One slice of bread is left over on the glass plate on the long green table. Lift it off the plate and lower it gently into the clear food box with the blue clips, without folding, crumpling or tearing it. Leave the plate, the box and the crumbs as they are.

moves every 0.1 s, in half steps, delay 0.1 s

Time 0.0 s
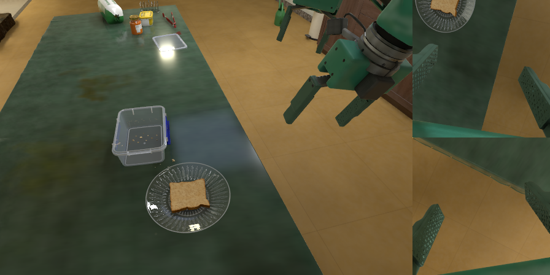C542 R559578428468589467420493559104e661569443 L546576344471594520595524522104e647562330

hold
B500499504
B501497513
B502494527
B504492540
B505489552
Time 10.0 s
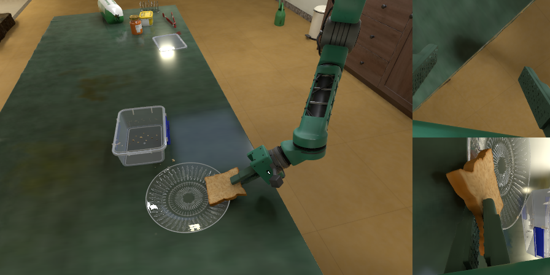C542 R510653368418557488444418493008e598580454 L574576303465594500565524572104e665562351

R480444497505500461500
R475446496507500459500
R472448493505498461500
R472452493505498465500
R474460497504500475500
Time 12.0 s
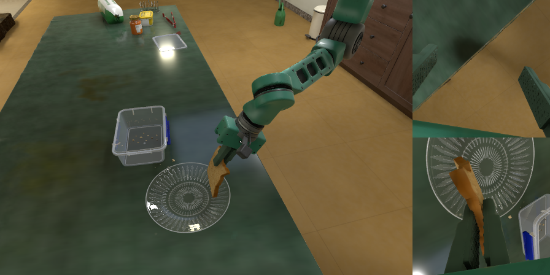C542 R500634366450587493414450488007e594578442 L574576303465594500565524572104e665562351

R456458526500500497500
R441450535501500496500
R425448543502500494500
R415454550501500493500
R405468555501500493500
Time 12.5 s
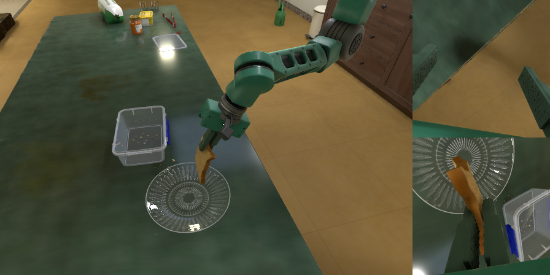C542 R489624373453588493413452487007e591577438 L574576303465594500565524572104e665562351

R402480560
R400490559502500497500
R399494560501500498500
R400498559
R402498560
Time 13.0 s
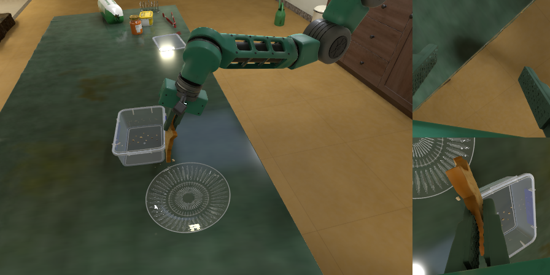C542 R465619387457590494411456487007e577575432 L574576303465594500565525572104e665562351

R402500560
R403502558
R411506552
R427512544
R448516530
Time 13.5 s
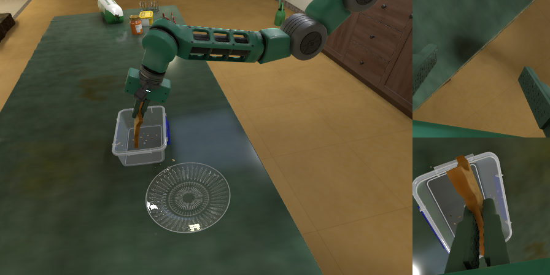C542 R441620402457590493411456487007e559571430 L574576303465594500565525572104e665562351

R467518520
R484512508
hold
hold
hold
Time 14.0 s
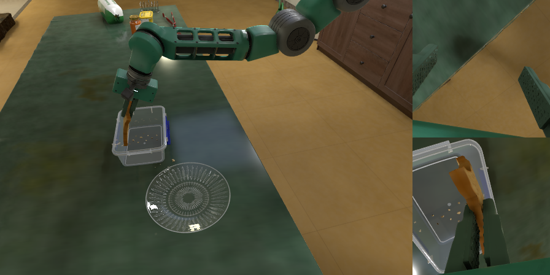C542 R433623406457590494411456487007e553569430 L574576303465594500565524572104e665562351

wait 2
R500516500
R497534500
R497556500
R496566499
R497574498500498500500
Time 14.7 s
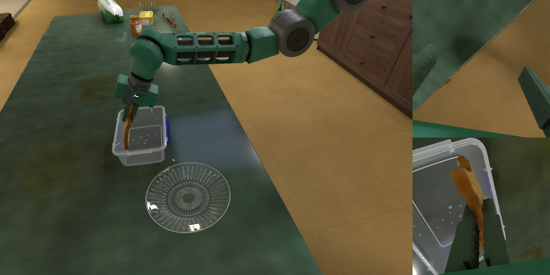C542 R433629406457590494411456487007e552569430 L574576303465594500565524572104e665562351

R497572498
R506562499
R516550502
R529540505
R538532507
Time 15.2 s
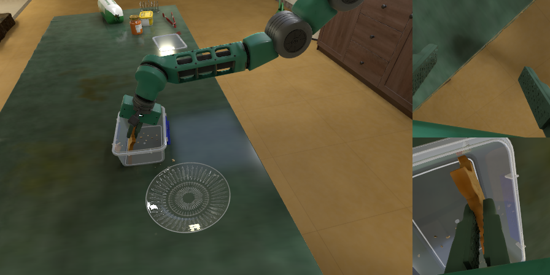C542 R433645406457590493411456486007e552570430 L574576303465594500565524572104e665562351

R539532505501500496500
R536534506502500491500
R532538505502500488500
R528540504503500487500
R522536505503500487500
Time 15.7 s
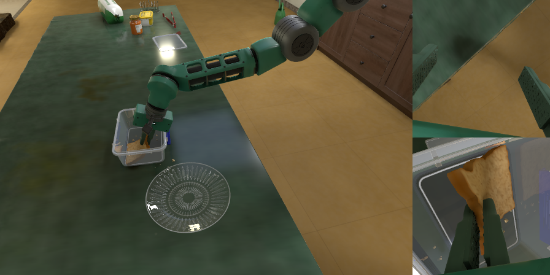C542 R442653407461592494409461486007e557573431 L574576303465594500565524572104e665562351

R513526503500500490500
R507514501
R504506501500500497500
hold
hold
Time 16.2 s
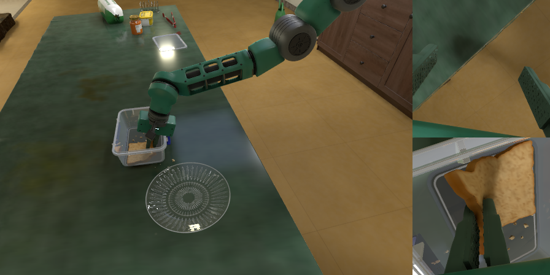C542 R445659408468594495407467486007e555572430 L574576303465594500565524572104e665562351

hold
R500500500500500500514
hold
hold
hold
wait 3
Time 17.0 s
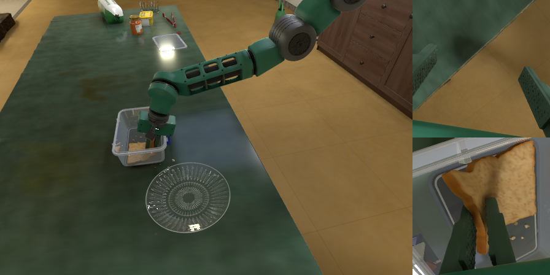C542 R446659408468595495407467486018e554572430 L574576303465594500565524572104e665562351

hold
R504500501502500494500
R514502501504500482500
R520500503504500475500
R522498502504500470500
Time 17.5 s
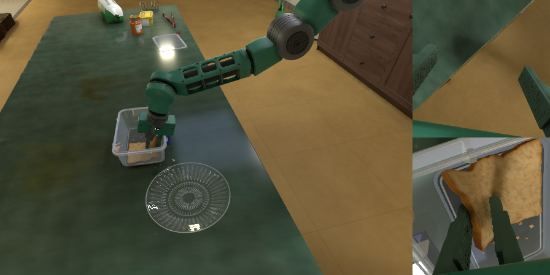C542 R447660408475597496404474485021e553571430 L574576303465594500565524572104e665562351

R519486505504500475500
R512466502
R504440501500500500500
R503418500497500513500
R504398501497500523540
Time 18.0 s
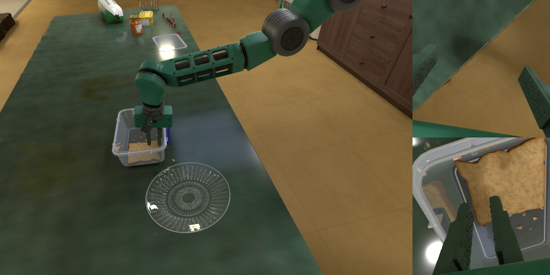C542 R450651409486599498402485485021e549568429 L574576303465594500565524572104e665562351

R518390504496500528540
R529392505495500529540
R536400506495500526540
R535418505497500520540
R526440503498500512540
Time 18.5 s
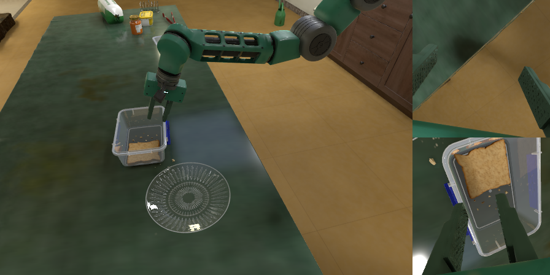C542 R456625410464593494408463486039e569574433 L574576303465594500565524572104e665562351

R514464501499500507540
R506484499500500503540
R503496500500500500540
R500500500500500500533
hold
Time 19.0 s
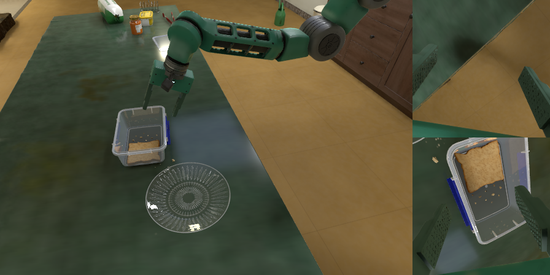C542 R459619410460591494410459486084e576575435 L574576303465594500565524572104e665562351

hold
hold
hold
hold
hold
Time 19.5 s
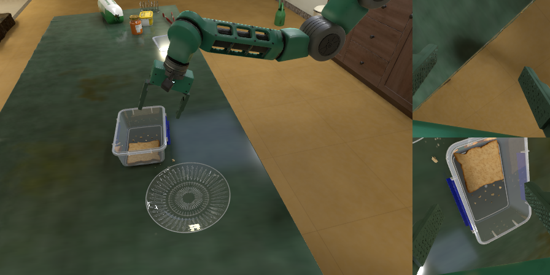C542 R459619410460591494410459486104e576575435 L574576303465594500565524572104e665562351

hold
hold
hold
hold
hold
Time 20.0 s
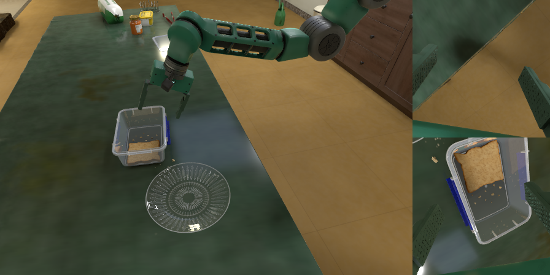C542 R459619410460591494410459486104e576575435 L574576303465594500565524572104e665562351

done
